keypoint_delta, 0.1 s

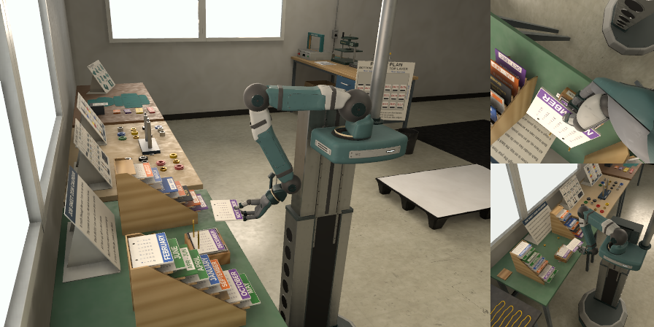R -13 780 1404, -100 5 -8, 4 99 11, 0, tips 15 39 123, 20 53 124, 5 53 124. Base. Camera 1750, 1 38 92, 100 -2 0

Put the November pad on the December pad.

R500500501499500500499500500t502516493i500491496m500495498 B520500500
